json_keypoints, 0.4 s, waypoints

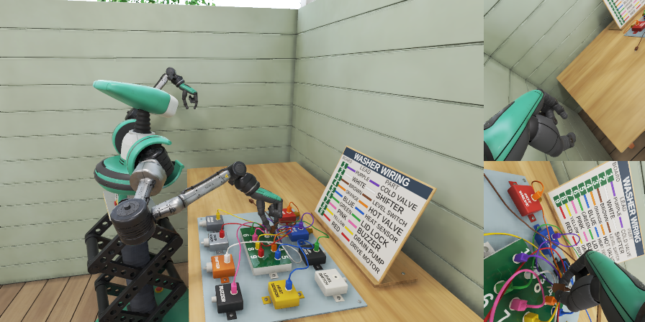R 339 -543 101, -7 -42 -91, 99 -16 0, 3, tips 14 32 125, 16 56 126, 6 45 63, -10 43 56, -22 41 52. L 423 386 379, 0 -1 -100, -85 52 0, 16, tips 15 -25 124, 16 -68 125, 7 -43 74, -10 -40 65, -21 -39 60. Base. Camera -155 -1183 594, 48 82 -32, 86 -51 0
{"right": {"points": [347.2, -492.8, 209.9, 327.7, -541.2, 101.3, 350.5, -545.0, 101.3], "thumb": [14.1, 32.3, 125.0], "index": [16.0, 56.2, 126.4], "middle": [6.5, 44.8, 63.0], "ring": [-9.9, 42.7, 56.5], "little": [-21.5, 41.1, 51.7]}, "left": {"points": [423.0, 387.3, 499.4, 407.5, 395.7, 379.4, 438.0, 377.0, 379.4], "thumb": [15.2, -25.1, 124.1], "index": [15.5, -68.3, 125.1], "middle": [6.5, -43.4, 73.9], "ring": [-9.5, -40.2, 65.5], "little": [-21.4, -38.9, 59.9]}, "base": [0.0, 0.0, 0.000]}

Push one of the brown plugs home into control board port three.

{"right": {"points": [344.6, -500.4, 193.9, 331.3, -550.6, 85.2, 351.2, -552.1, 85.3], "thumb": [15.9, 44.4, 122.0], "index": [17.9, 44.5, 122.5], "middle": [6.3, 44.7, 63.7], "ring": [-10.2, 43.2, 56.4], "little": [-21.5, 42.1, 50.7]}, "left": {"points": [422.7, 386.8, 500.4, 407.3, 395.1, 380.4, 437.5, 376.6, 380.4], "thumb": [15.7, -25.9, 124.4], "index": [15.2, -68.8, 125.1], "ring": [-9.5, -40.2, 65.2], "little": [-21.2, -38.9, 60.0]}, "base": [0.1, 0.0, 0.001]}
